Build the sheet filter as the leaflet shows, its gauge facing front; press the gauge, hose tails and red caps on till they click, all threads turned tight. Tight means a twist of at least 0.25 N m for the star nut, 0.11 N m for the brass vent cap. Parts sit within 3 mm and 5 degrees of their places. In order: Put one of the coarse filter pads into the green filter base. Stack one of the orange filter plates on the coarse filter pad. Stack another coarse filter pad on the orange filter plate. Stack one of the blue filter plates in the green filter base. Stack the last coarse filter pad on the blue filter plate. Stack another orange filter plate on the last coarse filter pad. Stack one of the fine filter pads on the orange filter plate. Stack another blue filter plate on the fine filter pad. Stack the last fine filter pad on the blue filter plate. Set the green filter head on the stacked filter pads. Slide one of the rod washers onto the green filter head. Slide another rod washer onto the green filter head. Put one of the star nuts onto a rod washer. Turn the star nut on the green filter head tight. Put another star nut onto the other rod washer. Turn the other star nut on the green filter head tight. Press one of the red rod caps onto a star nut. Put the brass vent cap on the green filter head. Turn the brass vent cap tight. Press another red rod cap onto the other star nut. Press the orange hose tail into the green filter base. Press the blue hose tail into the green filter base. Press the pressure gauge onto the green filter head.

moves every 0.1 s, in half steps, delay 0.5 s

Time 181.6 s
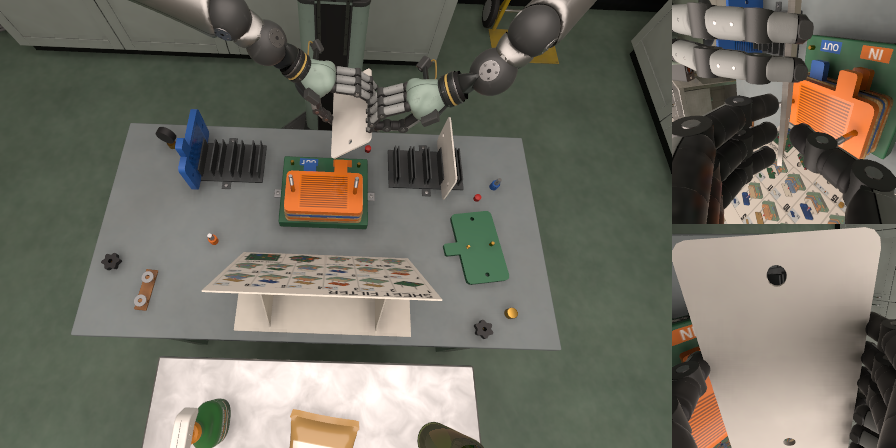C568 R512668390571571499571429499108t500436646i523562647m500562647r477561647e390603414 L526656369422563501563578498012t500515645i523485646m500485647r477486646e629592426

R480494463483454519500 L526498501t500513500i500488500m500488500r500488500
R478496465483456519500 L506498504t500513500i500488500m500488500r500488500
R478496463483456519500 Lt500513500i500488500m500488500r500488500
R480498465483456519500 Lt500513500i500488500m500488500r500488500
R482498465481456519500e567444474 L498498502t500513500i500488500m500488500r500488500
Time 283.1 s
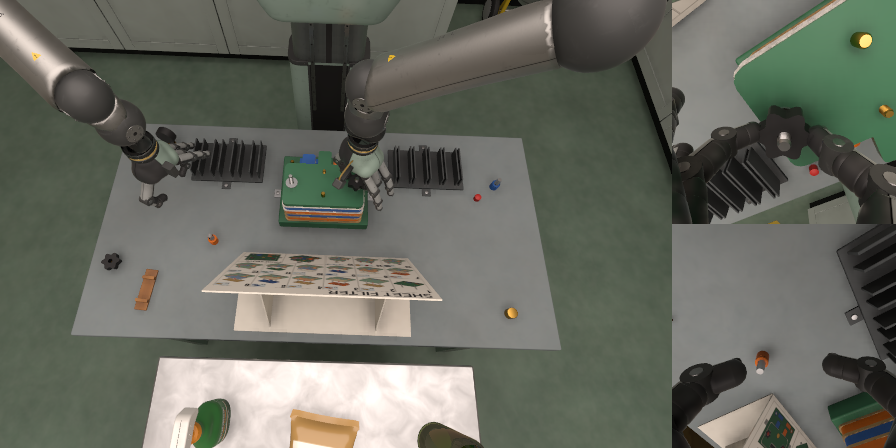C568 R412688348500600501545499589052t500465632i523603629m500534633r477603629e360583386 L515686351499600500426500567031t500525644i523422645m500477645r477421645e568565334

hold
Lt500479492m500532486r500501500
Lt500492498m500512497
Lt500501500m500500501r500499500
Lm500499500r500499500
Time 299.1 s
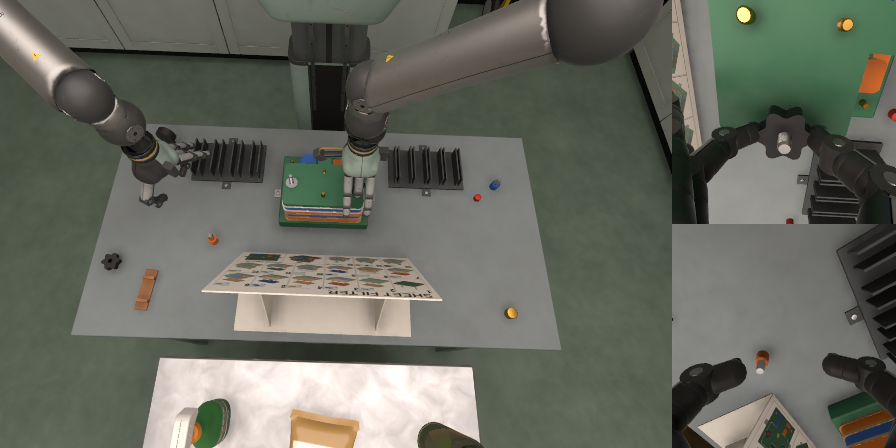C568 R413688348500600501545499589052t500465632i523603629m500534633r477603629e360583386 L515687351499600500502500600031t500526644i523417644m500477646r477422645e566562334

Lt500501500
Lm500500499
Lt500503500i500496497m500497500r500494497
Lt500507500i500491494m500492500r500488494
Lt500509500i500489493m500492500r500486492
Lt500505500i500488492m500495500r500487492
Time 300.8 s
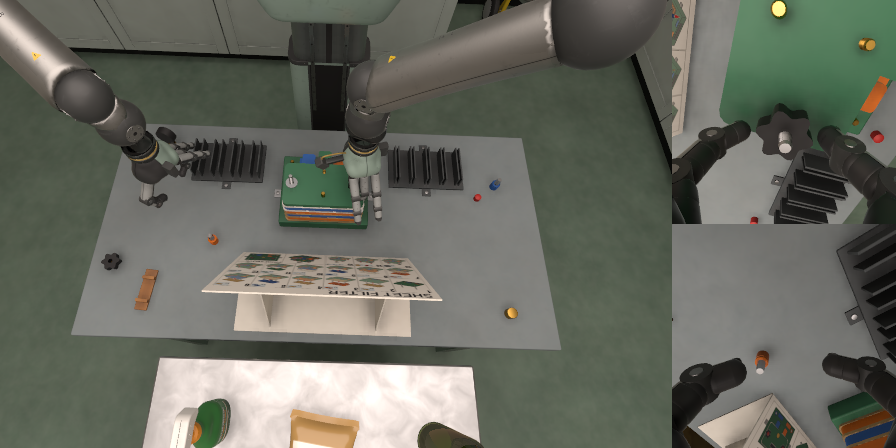C568 R413688348500600501545499589052t500465632i523603629m500534633r477603629e360583386 L515687351499600500467500594050t500535645i523399630m500467646r477398629e568564334

L502500502500384500500
L502498502498384500500e506516500
L502500504500386498500
L500498504500384500500
L500498502500386500500e508516500
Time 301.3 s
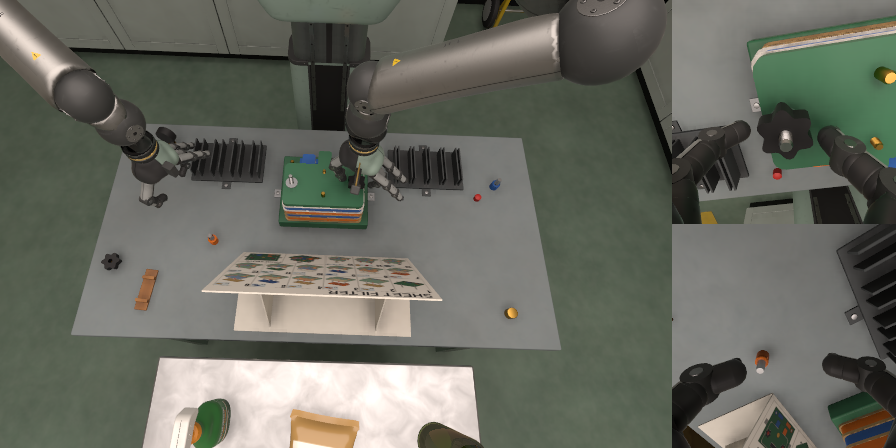C568 R413688348500600501545499589052t500465632i523603629m500534633r477603629e360583386 L515686352499600500401499514050t500535645i523398629m500467646r477398629e572569333

L500500502500384500500
L502500502500384500500
L502500502500384500500e508514500
L502498502500386500500
L500498502498388500500
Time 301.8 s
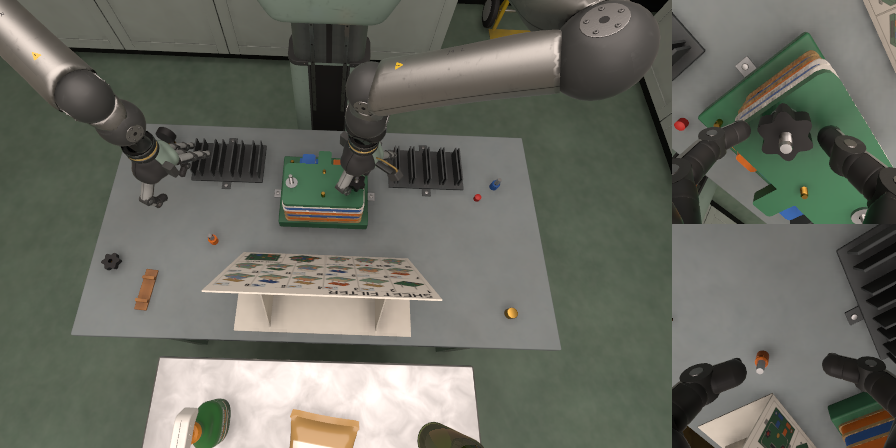C568 R413688348500600501546499589052t500465632i523603629m500534633r477603629e360583386 L515687352499600500442500418050t500535645i523398629m500467646r477398629e575574333

L500500502500386500500
L502500502500384500500e504514500
Re500502500 L502498502500384500500
L502498502500386500500
L502500502500384500500
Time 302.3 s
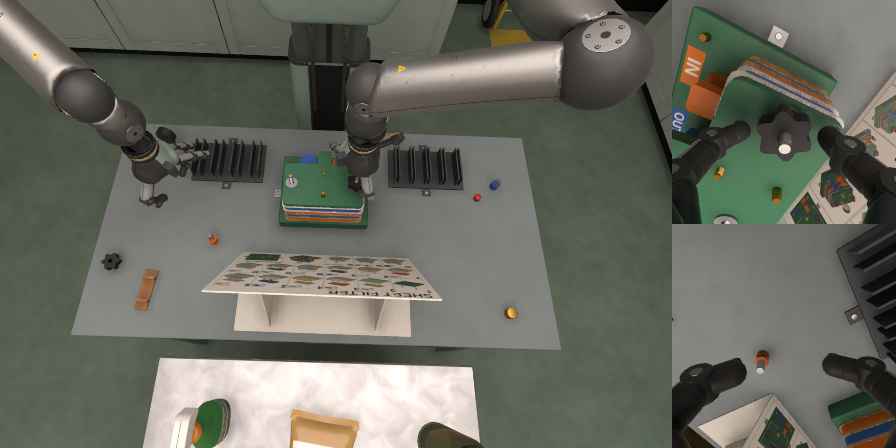C568 R413688348500600501545499589052t500465632i523603629m500534633r477603629e360583386 L515687352499600500547501411050t500535645i523398629m500467646r477398629e577579333

L500498500500392500500e502510500
L502500502500434500500
L502500502500476500500
hold
L502498502
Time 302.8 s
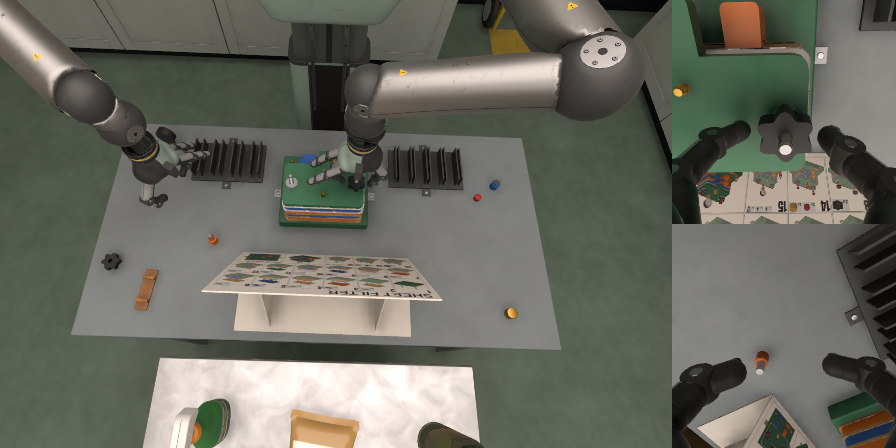C568 R413688348500600501546499589052t500465632i523603629m500534633r477603629e359584386 L515687352499600500600501500050t500535645i523398629m500467646r477398629e579584333

hold
hold
Lt500497500m500503500
Lt500493500m500507500
Lt500490500m500510500
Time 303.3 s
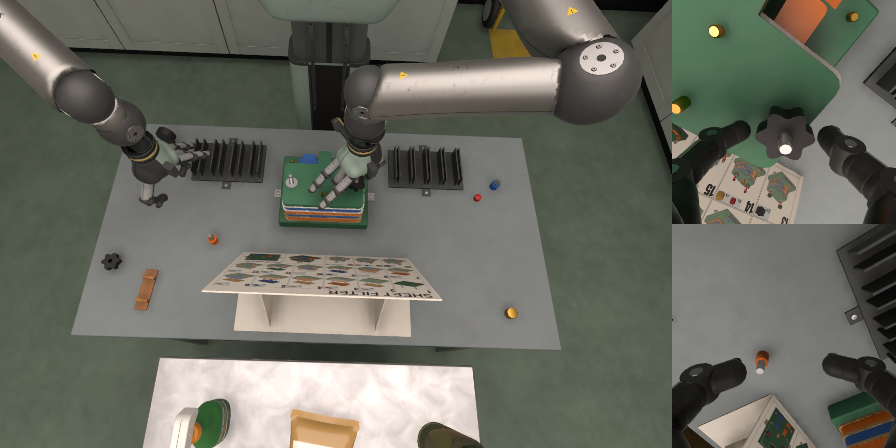C568 R413688348500600501545499589052t500465632i523603629m500534633r477603629e360583386 L515687351500600500587500549050t500535645i523398629m500467646r477398629e579585333

Lt500498500m500501500
Lt500492498i500502502m500512497r500501501
Lt500483494i500504504m500526490r500504503
Lt500472489i500506505m500539481r500507506
Lt500472489i500506505m500539480r500507505
L502498502500524500500t500471489i500506505m500539480r500506505
L502498504500568500500i500506505r500506505
L502498504500600500500i500507505r500507504
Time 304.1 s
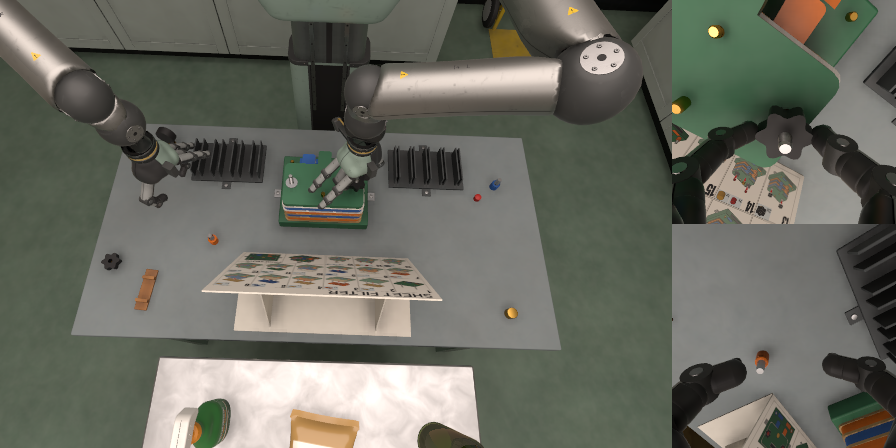C568 R413688348500600501545499589052t500465632i523603629m500534633r477603629e360583386 L515687351500600500587500549037t500529645i523398629m500474646r477398629e579585333

L502498504500610500500e496480498
L502498504500610500500m500540479r500505503
L500498504500612500500i500503502r500507504
L502498504500610500500i500504502r500507504e492486500
L502498504500608500500
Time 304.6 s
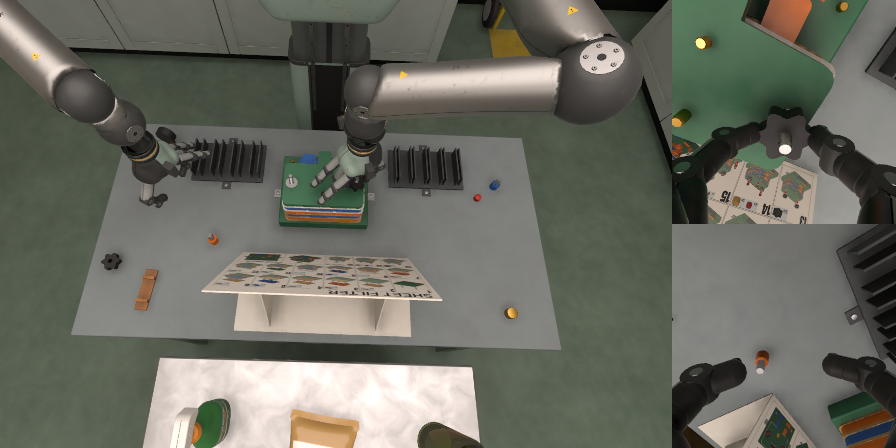C568 R413688348500600501545499589052t500465632i523603629m500534633r477603629e360583386 L515687351500600500596500528031t500526644i523405636m500477645r477406636e579585333

L502498504500608500500t500472488r500504502e492484500
L502498504500608500500i500504502r500503501
L502498504500610500500e496480498
L502498502500610500500i500504502r500503501
L502498502500610500500
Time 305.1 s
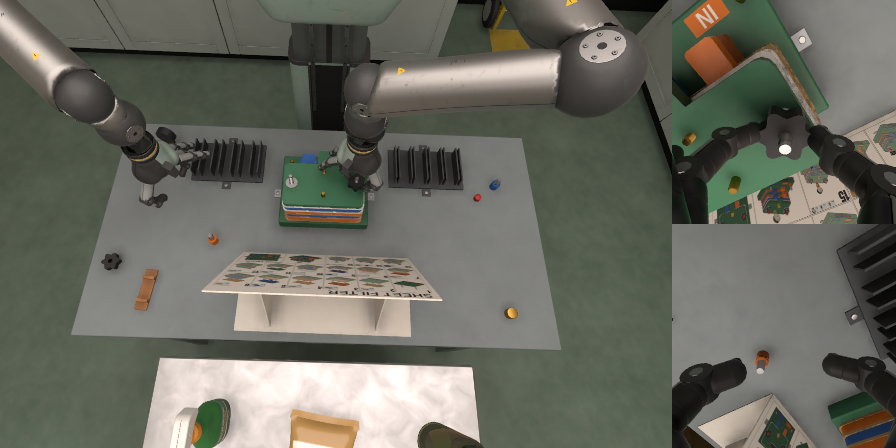C568 R413688348500600501546499589052t500465632i523603629m500534633r477603629e359584386 L515687352499600500573500431031t500526644i523413641m500477645r477417643e577581333

L502498502500610500500i500503501e490482502
L502498502500610500500
L502498502500608500500i500503501
L502498502500610500500e492480500
L502498502500610500500
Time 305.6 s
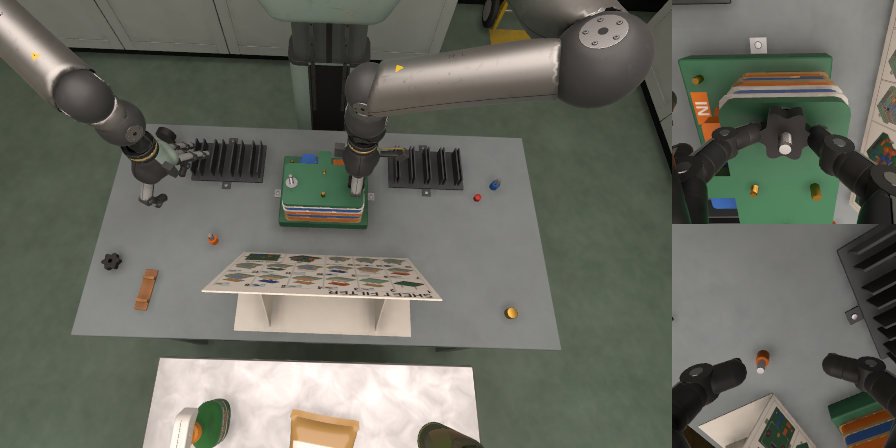C568 R413688348500600501545499589052t500465632i523603629m500534633r477603629e360583386 L515687352499600500479500402031t500526644i523418643m500477645r477422645e575576332

L502498502500610500500
L502498502500612500500e488482502
L502498502500610500500
L502498502500612500500e488478502
L502498502500608500500
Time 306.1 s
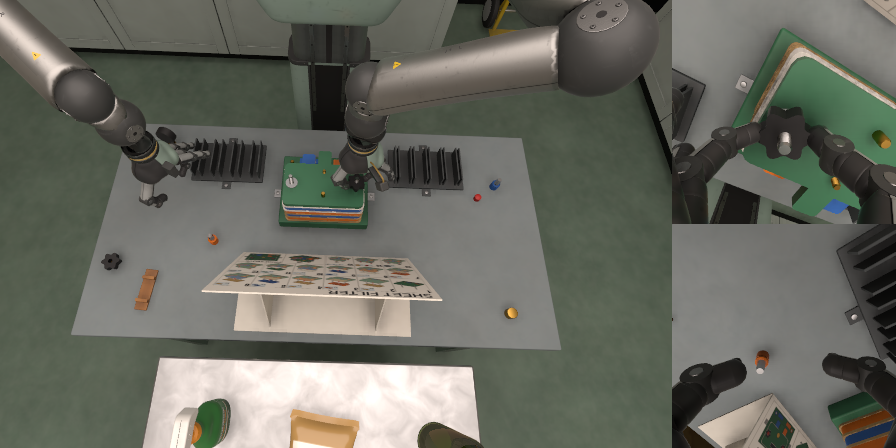C568 R413688348500600501546499589052t500465632i523603629m500534633r477603629e359584386 L515687351499600500405499468031t500526644i523422645m500477645r477423645e573572333

L502498502500608500500
L502498502500610500500e488480502
L502498502500612500500
L502498502500588500500
L502498502500542500500
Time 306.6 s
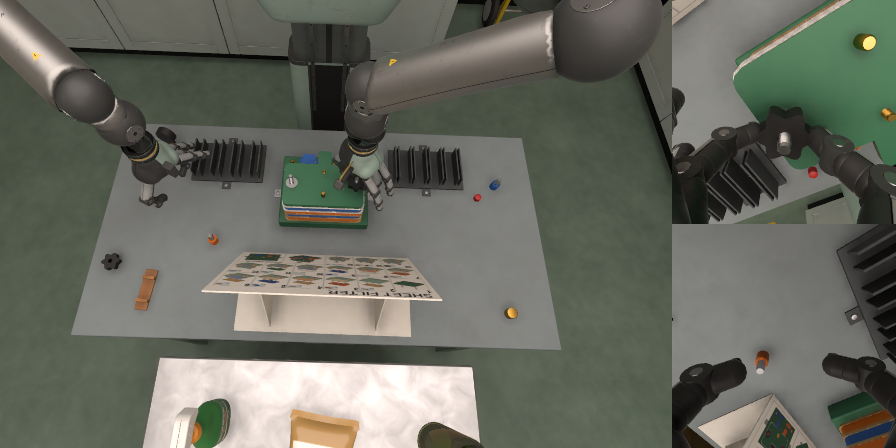C568 R413688348500600501546499589052t500465632i523603629m500534633r477603629e359583386 L515687351499600500425500566031t500526644i523422645m500477645r477423645e569567333

L504498502500514500500
hold
hold
Lt500485495m500523492
Lt500499500m500501500
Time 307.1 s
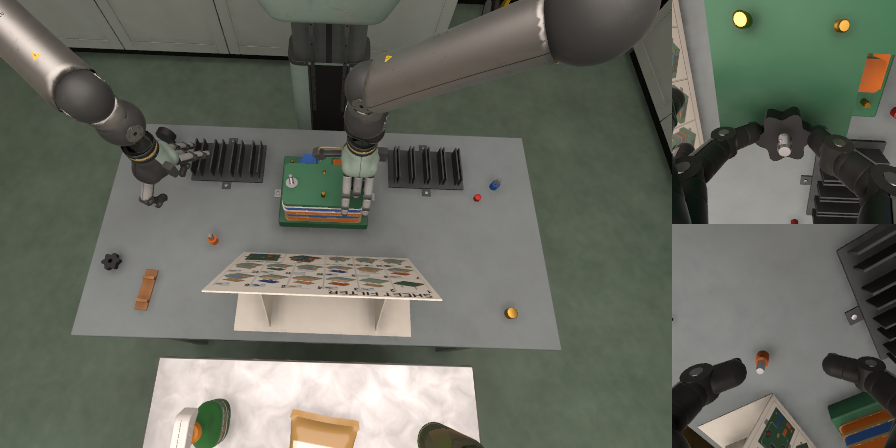C568 R412688348500600501545499589052t500465632i523603629m500534633r477603629e360583386 L515687351499600499510501600032t500526644i523422645m500476646r477423645e565562334

Lt500501500m500499500
hold
Lt500500499
Lt500501500m500500499
Lt500504500i500498499m500496500r500498499
Lt500507500i500488494m500493500r500488494
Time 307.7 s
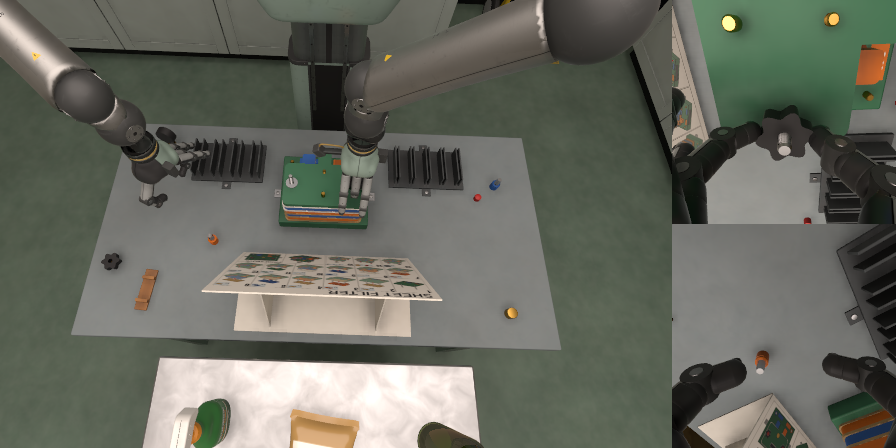C568 R413688348500600501545499589052t500465632i523603629m500534633r477603629e360583386 L515687351499600499514501599035t500528644i523422645m500475646r477423645e565562334

Lt500508500i500486492r500486492
Lt500504500i500486492r500486492
Rt500498502m500502502 Lt500501501i500487491r500487491
Rt500489509m500510508 Li500489492r500490493
Rt500477513m500525513 Li500492493r500491493
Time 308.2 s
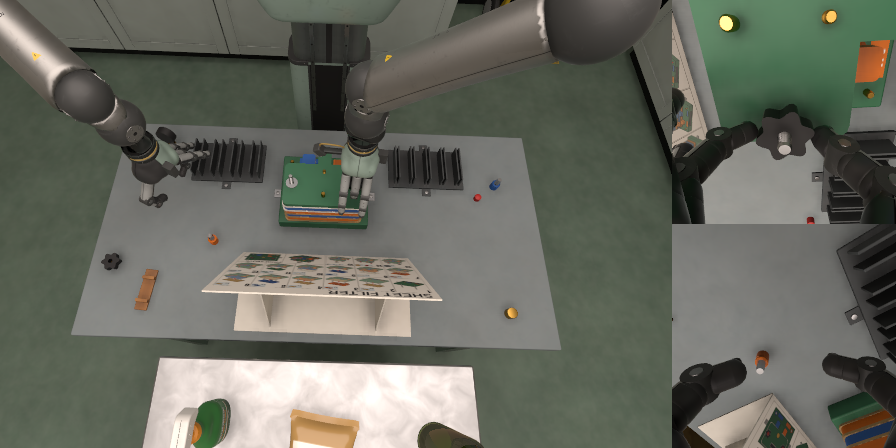C568 R413688348500600501545499589052t500465632i523603629m500534633r477603629e360583386 L515687351499600499515501599041t500531644i523421645m500472646r477422645e565562334

Rt500465511m500532511 Li500495496
Rt500473507m500528506
Rm500517501
Rt500491499
hold
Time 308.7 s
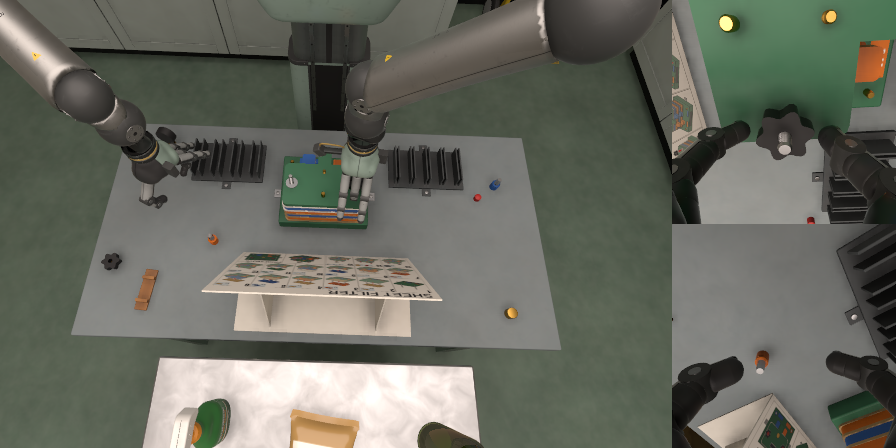C568 R413688348500600501545499589063t500459637i523603629m500540638r477603629e360583386 L515687351499600499516501599051t500535645i523401632m500467646r477402633e565562334

hold
R493508484500488500500t500506500m500496500 L504474502500498500500
R483518465500472500500t500511500m500493500 L508452502500492500500e519458515
R472528447500458500500t500512500m500490500 L530458499500472500500e543464517
R466534433498446500500t500510499m500490499e513516470 L556474496500448500500
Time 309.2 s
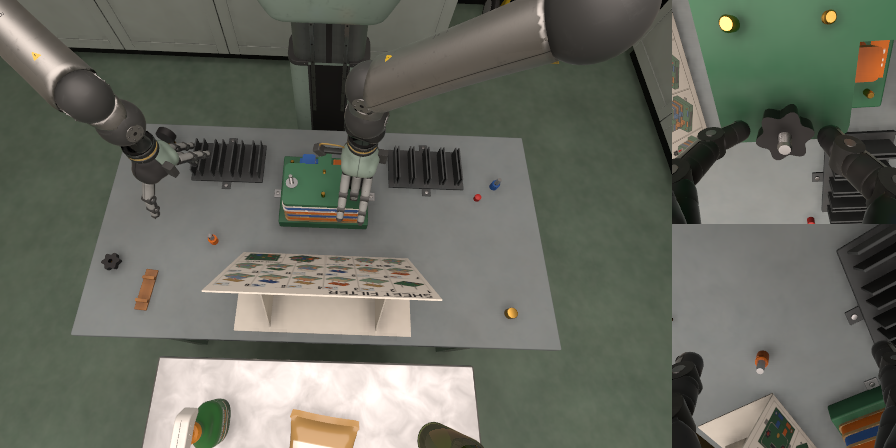C568 R413688348500600501546499589126t500427646i523603629m500574647r477603629e360583386 L515687351499600499516501599050t500535645i523397629m500467646r477398630e565562334

R463538425498440500500t500507499m500489499 L570492494500436502500e598524513
R461542419498438500500t500506500m500489500 L574502493500430502500e621560514
R461540417498436500500t500505500m500489500e530516449 L574506495500430500500e617572522
R459542419498436500500t500505500m500489500e530530453 L574508495500432500500e603556534
R459538425498440500500t500506500m500489500e534530451 L570506496500432500500e596546543
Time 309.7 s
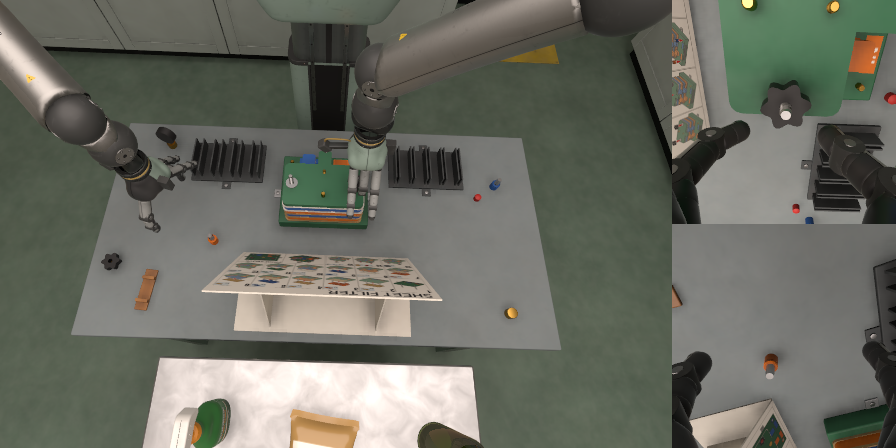C568 R408693339500600501523498597112t500436645i523603629m500565647r477603629e361584382 L519679351499600499501501600050t500535645i523397629m500467646r477398630e570556337

R462534433498444500500t500507500m500488500 L568506496500432498500e586538545
R470528445498454500500t500508500m500488500 L570508496500432498500e572524548
R479520459498466502500t500509500m500490500 L572508496500432500500
R489510478498482502500t500509500m500495500 L570506494500432500500e572526562
Rt500509500m500497500 L572506496500432500500e566532566
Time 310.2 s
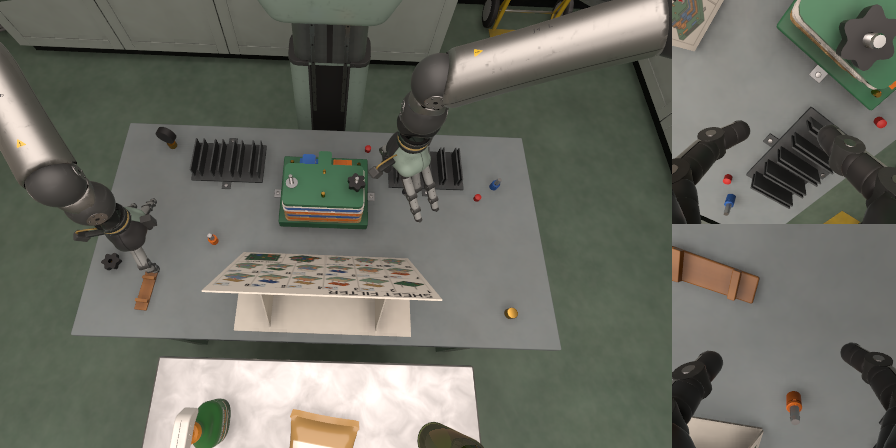C568 R397706316501600501464499593087t500444645i523603629m500549647r477603629e368589370 L539680349498600500439499579050t500535645i523397629m500467646r477398630e600568343

Rt500508500 L572506496500432498500
R500496502t500508500 L572506496500430498500
Rt500501499i500499501m500495499r500499501 L570506494500430500500
Rt500506499i500495504m500487498r500496504 L572508494500432500500
Rt500502499i500499500m500500501r500500501 L572508494500432498500
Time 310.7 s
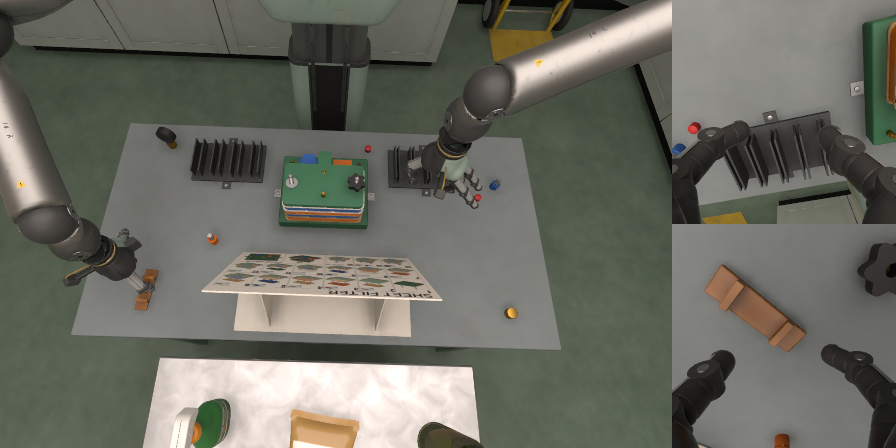C568 R391712304500600501437499577064t500454645i523603629m500536647r477603629e376593361 L559682347499600500403499526050t500535645i523397629m500467646r477398630e621576359

Rt500503500m500499500 L572506496500432498500
Ri500503498m500507501 L570506496498432500500
Ri500501500m500504500r500501499 L570506496498432500500
Ri500501500 L570506494500432498500
L566506494500434498500
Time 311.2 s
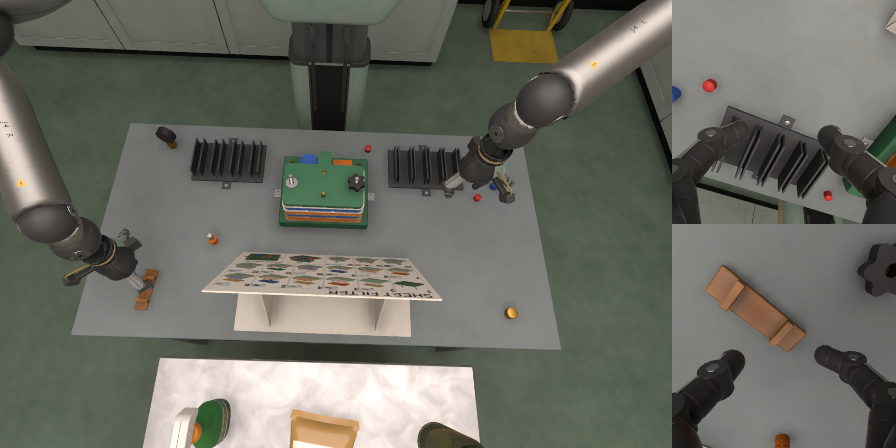C568 R391712304500600501437499578048t500462645i523601631m500528646r477601630e376593361 L579685345499600500408499461050t500535645i523397629m500467646r477398630e635581378

Rr500502498 L558506494500442500500
L544504496500458500500
L524500499500476498500
hold
hold
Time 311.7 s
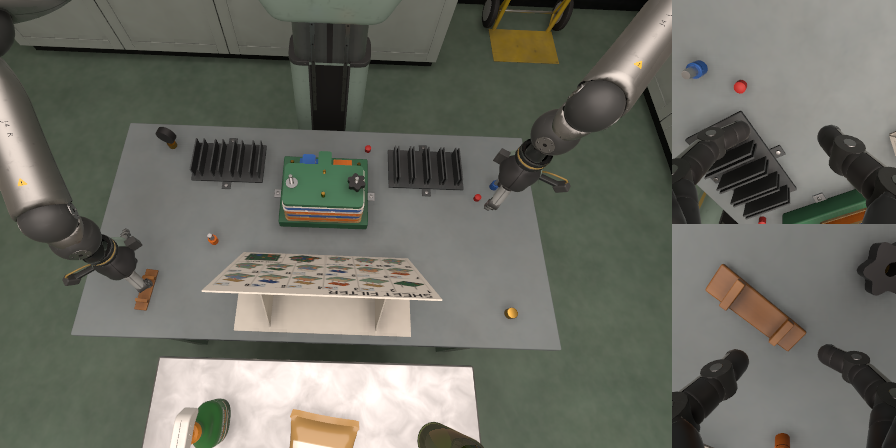C568 R391712304500600501437499578052t500464645i523603629m500533646r477601631e376593361 L598686344500600499451499413050t500535645i523397629m500467646r477398630e641585394

L498498502
hold
hold
L498498502
R498500504 L496498502
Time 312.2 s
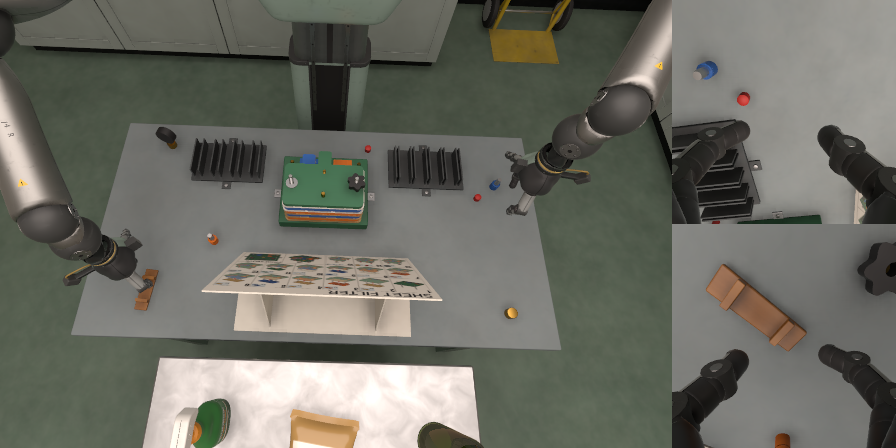C568 R391712304500600501437499578052t500464645i523603629m500534646r477601631e376593361 L606687343500600500476500403050t500535645i523397629m500467646r477398630e643587400

hold
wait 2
B499496500
B494485500
B489470500
B485459500
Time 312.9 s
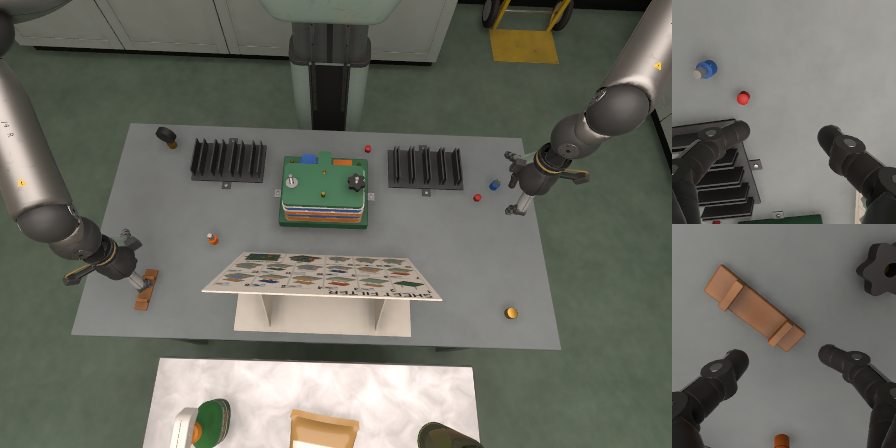C568 R391712304500600501437499578052t500464645i523603629m500534646r477601631e376593361 L606687343500600500476500403050t500535645i523397629m500467646r477398630e643587399

B484455500
L492494504 B485459500
B489470500
B495487500
hold
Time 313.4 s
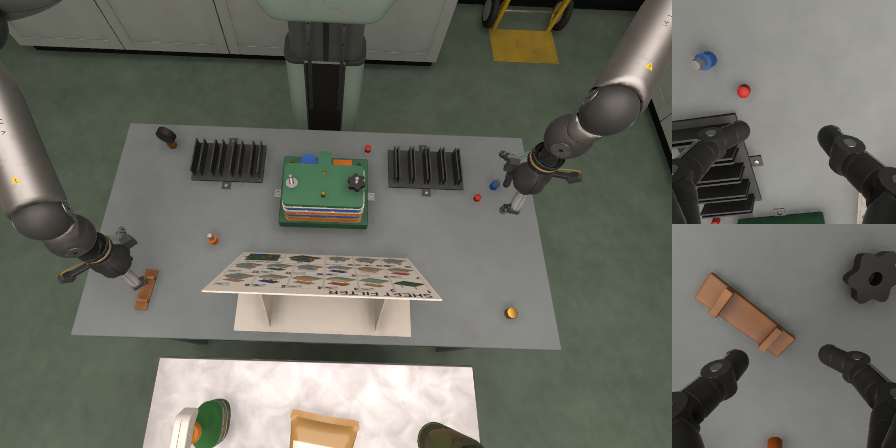C568 R386711306499600501437499578052t500464645i523603629m500534646r477601631e370593363 L601688345500600500476500403050t500535645i523397629m500467646r477398630e636587402

hold
hold
L492494506498500500500
hold
R492500504 L492494504
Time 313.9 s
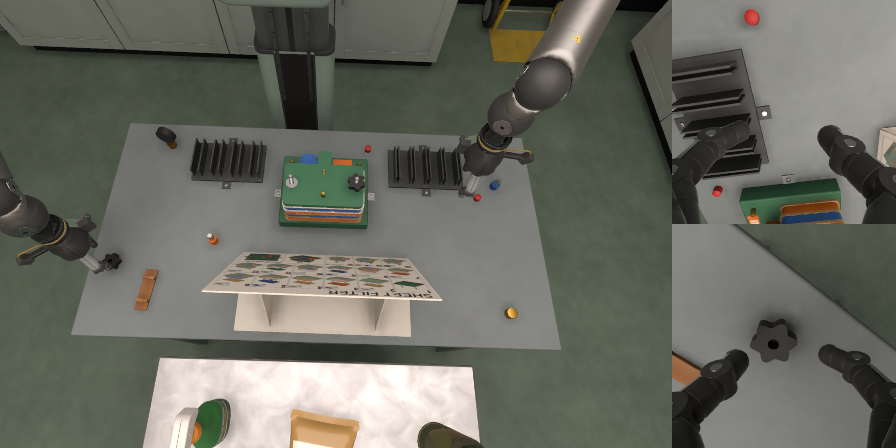C568 R365712314501600501437500578052t500464645i523603629m500534646r477601631e352593370 L580686353501600499476500403050t500535645i523397629m500467646r477398630e618587409

hold
hold
hold
R502512502
R500526502
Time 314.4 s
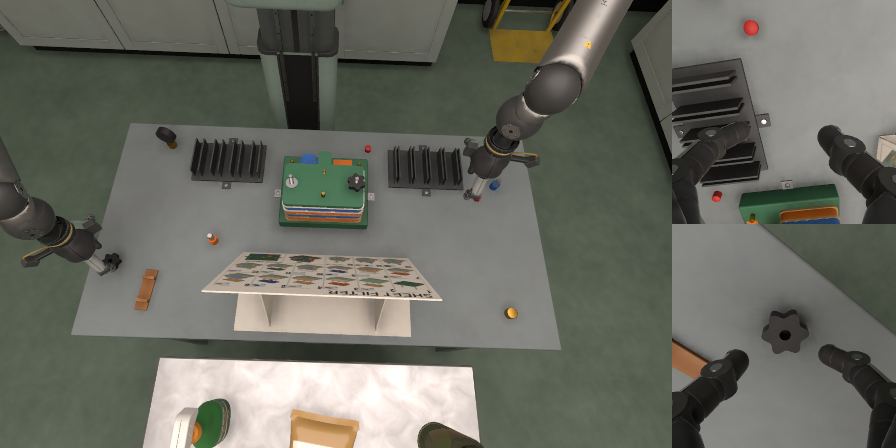C568 R367712314500600501437499578052t500464645i523603629m500534646r477601631e352593370 L582687352500600499476499403050t500535645i523397629m500467646r477398630e619587409

R498532502
R500530502
R502528500
R500522502
R500512502
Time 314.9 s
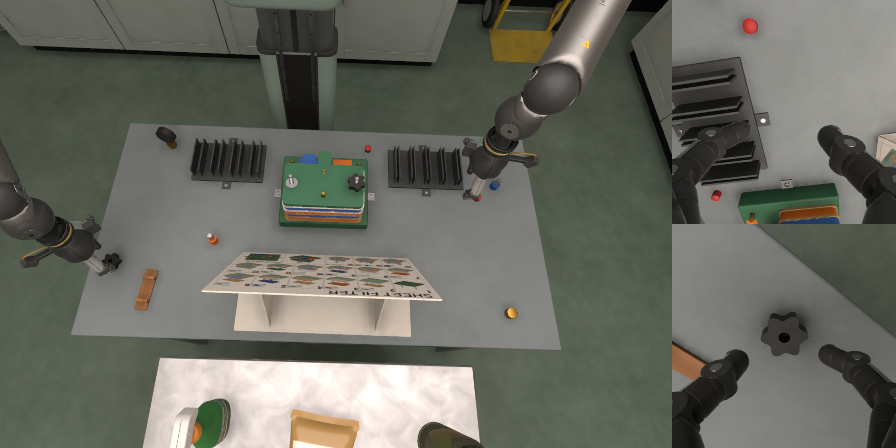C568 R368713313500600501437499578052t500464645i523603629m500534646r477601631e353593370 L583688352500600499476499403050t500535645i523397629m500467646r477398630e619587409

hold
hold
hold
hold
R498498502
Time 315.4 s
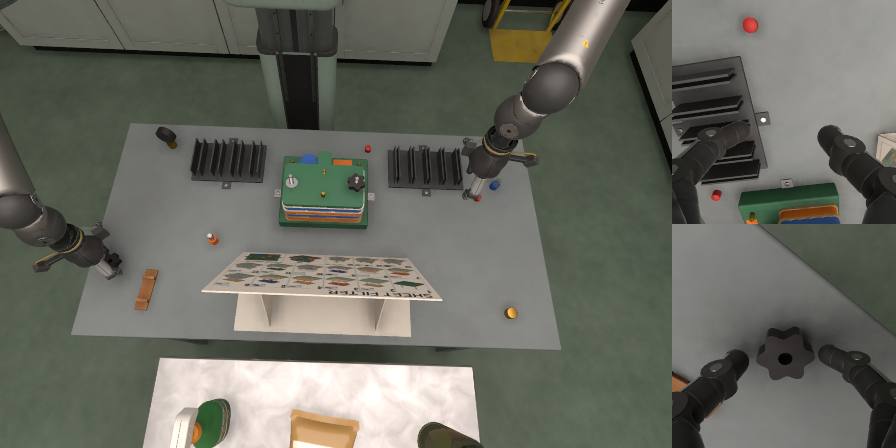C568 R367721313500600501437499578052t500464645i523603629m500534646r477601631e356598368 L582687352500600499476499403050t500535645i523397629m500467646r477398630e619587409

hold
R498498502
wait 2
Rt500503500m500497500r500502498
Rt500507500m500493500
Rt500510500m500490500
Rt500502500m500499500r500502498
Rt500505499i500499501m500493498r500501499
Rt500501500i500499500m500499500r500502498
Rt500505500m500496500
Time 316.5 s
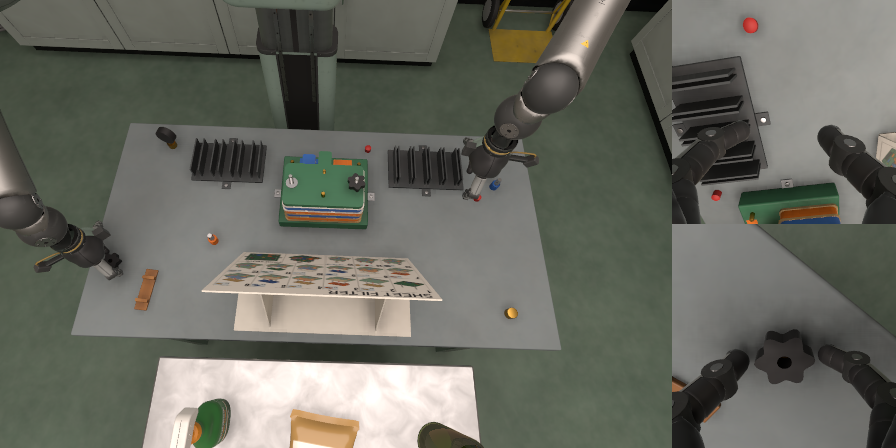C568 R367722313500600501437499578050t500465645i523603629m500533647r477601631e356599368 L582687352500600499476499403050t500535645i523397629m500467646r477398630e619587409

Rt500501500m500499500
Rt500506498i500501499m500490497r500501499
Rt500511496i500499501m500482494r500498502
Rt500514496i500496503m500479493r500495504
Ri500494504r500494505
Rt500515496i500494504m500479493r500494505
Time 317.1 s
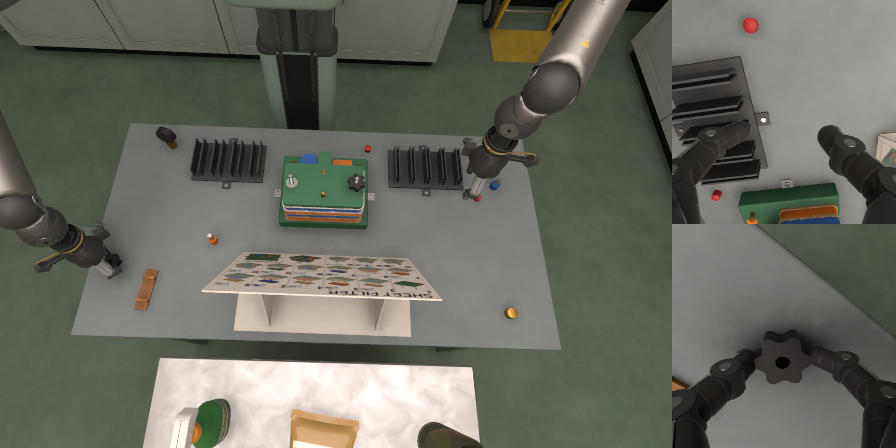C568 R367722313500600501437499578036t500471645i523600631m500526646r477599632e356599368 L582687352500600499476499403050t500535645i523397629m500467646r477398630e619587409

Ri500493504r500495504
Ri500493504r500496503
Rt500514496i500493504
Ri500493504r500498501
R502488504500498500500i500493504
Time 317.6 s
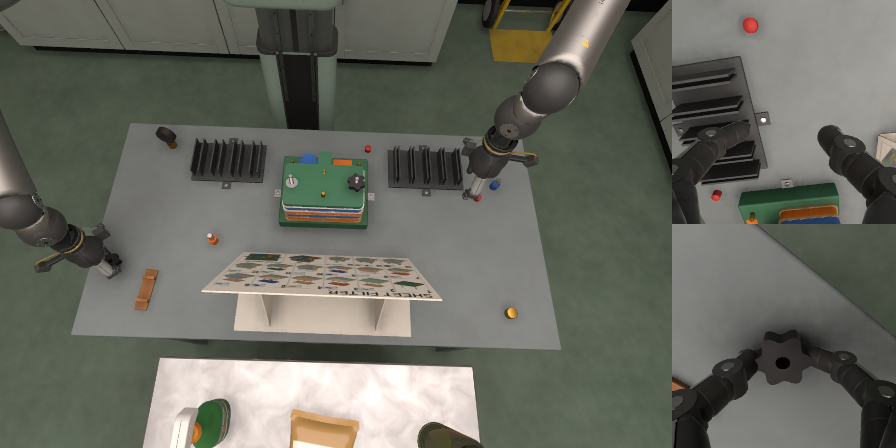C568 R367722313500600501437499578032t500473644i523593637m500523646r477594636e356599368 L582687352500600499476499403050t500535645i523397629m500467646r477398630e619587409

R508470506500494500500
R528458511500482500500i500495502r500497501
R559456522500462500500r500496502
R585460533500446500500r500495503
R597462537500438500500r500494503e504482494
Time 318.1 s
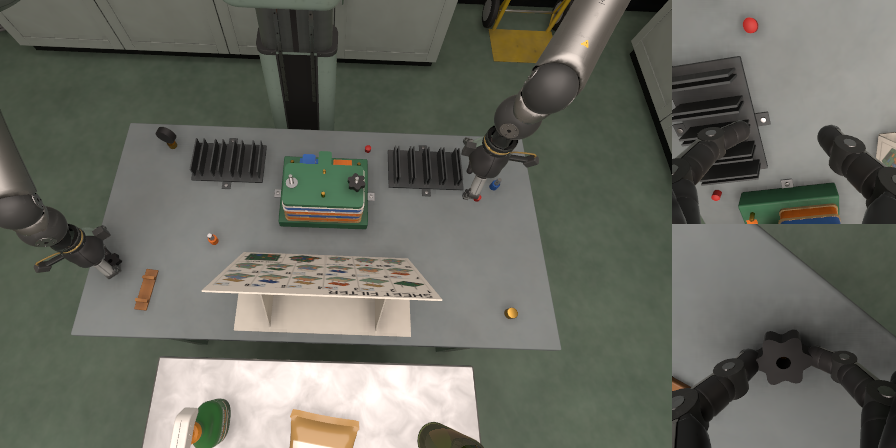C568 R367721313500600501437499578032t500474644i523584642m500524646r477589640e356599368 L582687352500600499476499403050t500535645i523397629m500467646r477398630e619587409

R601462537500436500500e508486492
R605460536500434500500e519478479
R601460537502434500500r500497501e529474471
R601460539502434500500
R601462539502436500500
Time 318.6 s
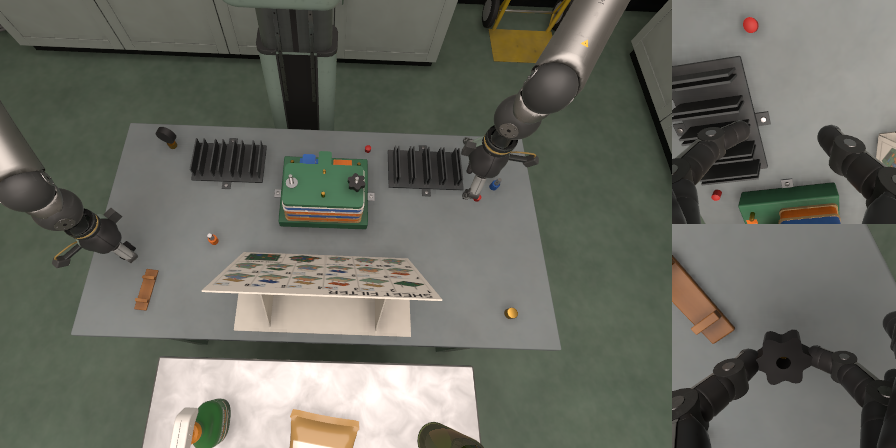C568 R382711319500600501415500553032t500474644i523578645m500524646r477584642e353592369 L582687352500600499476499403050t500535645i523397629m500467646r477398630e619587409

R603460538500434500500
R603460538500434498500
R603462538502434498500
R603460538502434500500
R603460538500434500500
